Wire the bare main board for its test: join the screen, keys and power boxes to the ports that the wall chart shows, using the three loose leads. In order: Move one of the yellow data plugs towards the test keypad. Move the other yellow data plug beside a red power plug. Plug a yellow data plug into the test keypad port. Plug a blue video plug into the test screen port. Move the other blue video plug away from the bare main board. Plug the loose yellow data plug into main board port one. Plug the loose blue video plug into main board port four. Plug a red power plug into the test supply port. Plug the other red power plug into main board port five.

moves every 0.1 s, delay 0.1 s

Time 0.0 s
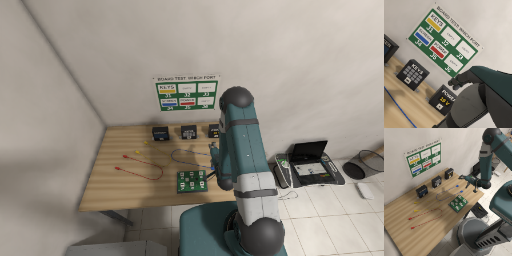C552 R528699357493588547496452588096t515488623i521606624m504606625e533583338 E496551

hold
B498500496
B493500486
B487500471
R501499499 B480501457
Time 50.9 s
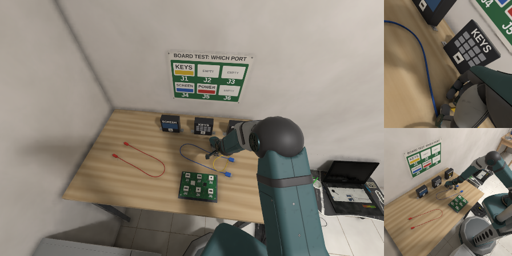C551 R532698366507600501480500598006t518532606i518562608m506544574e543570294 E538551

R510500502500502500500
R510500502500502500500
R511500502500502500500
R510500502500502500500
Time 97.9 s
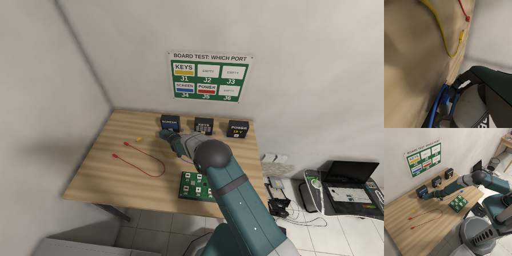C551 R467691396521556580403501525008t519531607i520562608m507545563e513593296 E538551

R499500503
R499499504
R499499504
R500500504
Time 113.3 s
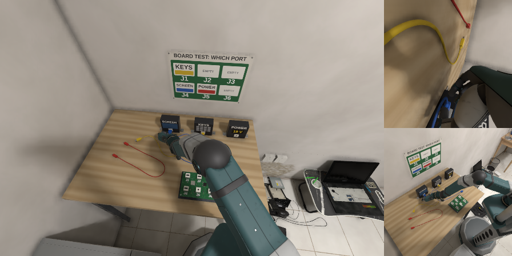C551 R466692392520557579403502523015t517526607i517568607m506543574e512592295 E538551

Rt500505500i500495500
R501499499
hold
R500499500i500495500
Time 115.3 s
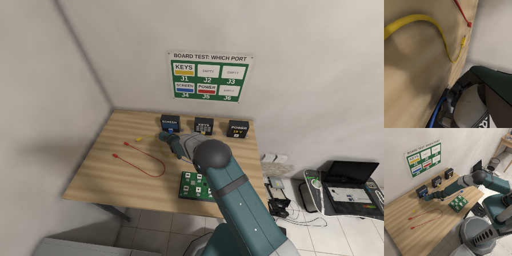C551 R467692393521557579403503523000t518537606i519551607m507543572e512592296 E538551

R500500506
R501499506m500500498
R501499507
R501500507
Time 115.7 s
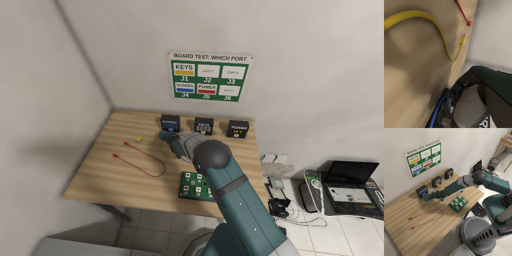C551 R467692394521557579403503523000t518537605i519551607m507544569e512592296 E538551

R502500507
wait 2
R501500505t499502501i500500501
R501500503t499497501i499507501m500500502
R501500501t499491503i498514502m500499504
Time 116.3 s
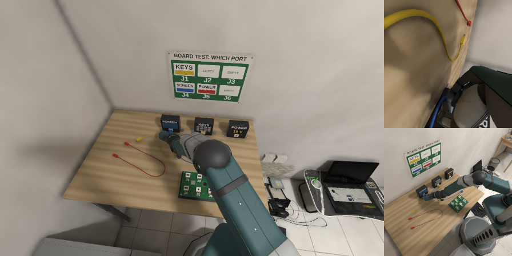C551 R467692394521557579403503523000t518537605i519551606m507544569e512593296 E538551

R500500499500500500500t499489502i498516502
Rt499490502i497516503m499500502
R499500500t499495499i498512501m499501502
R499496498500500500500t500499499i499504500
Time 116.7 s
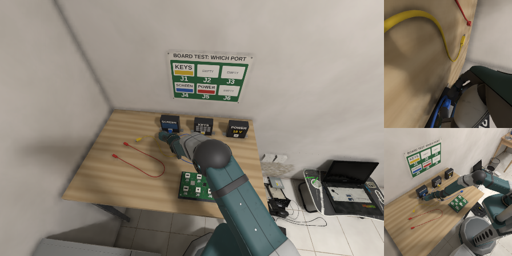C551 R466692393521557579403503523015t517526608i517568608m506543572e512592296 E538551

R499491495i500499500
R499485493500499500500i500497500
R499482492
R499484494
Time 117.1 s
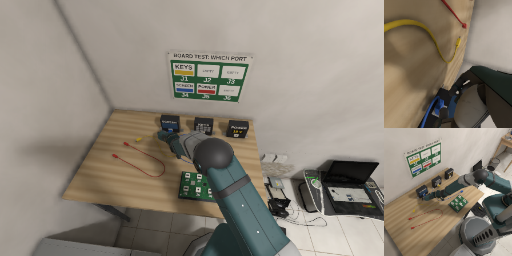C551 R466688391520557580403503522016t517526607i517569608m506544574e512588294 E538551

R500488496i500499500
R501494498
hold
hold
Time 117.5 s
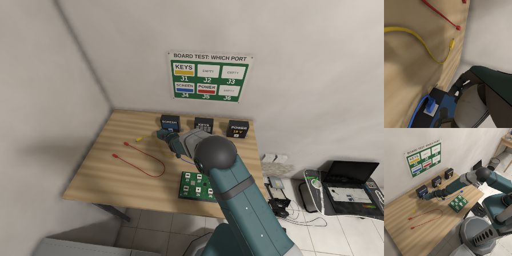C551 R466684389520557580402503522015t517526607i517568608m506544574e513584292 E538551

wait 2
R511496493497503503500t499495500i499504500
R523492486493507506500
R537489479490512510500
R548490475487516513500i500501500
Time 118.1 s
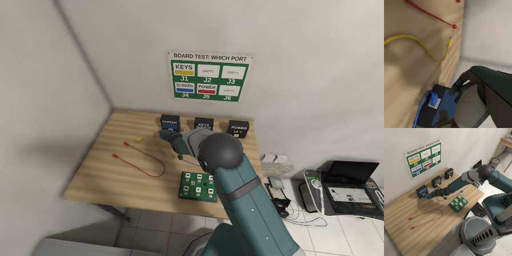C551 R472682385521564574404498529021t516522607i517572608m506544574e515579291 E538551

R554493473485519514500
R558496474485521514500
R558498474486522514500
R558500473487523515500
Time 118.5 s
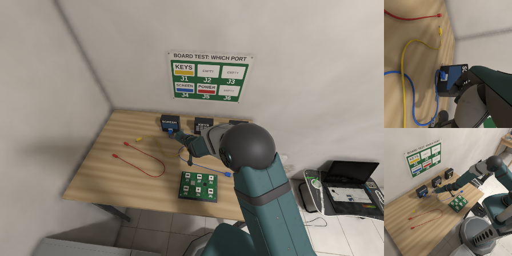C551 R495680372524582553418488556022t516521607i517572608m506544574e525566286 E538551

R557500470487524515500
R556500468487524515500
R554500465488525515500
R553501463488526515500
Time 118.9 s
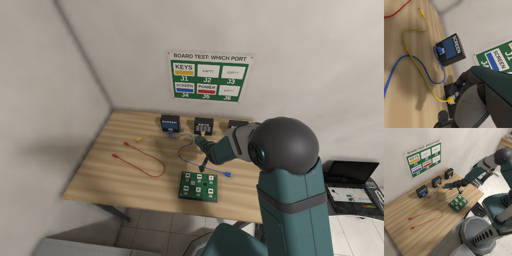C551 R517680358517594529446484583022t516521607i517572608m506544574e535557281 E538551

R552502461489527515500
R551504459490529516500
R551509460490530516500
R550514463491530515500
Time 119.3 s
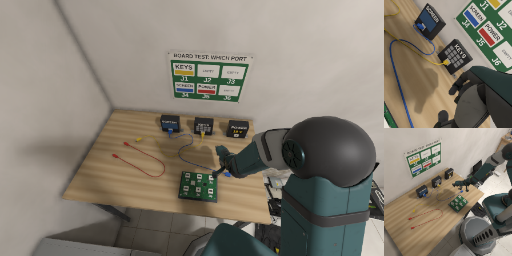C551 R537681340502599511487489599022t516521607i517572608m506544574e545550275 E538551

R542515470493525512500
R531513479495519508500
R518507489498510504500
hold
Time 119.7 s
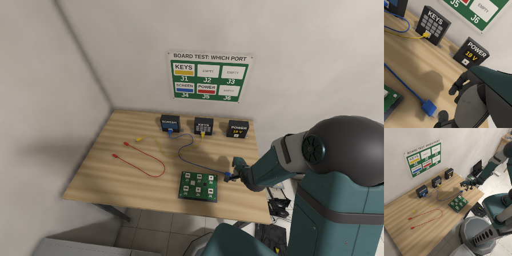C551 R551687328488599504521499598022t516521607i517572608m506544574e553550276 E538551

hold
R502500500499500500500
hold
R501500500500500500500
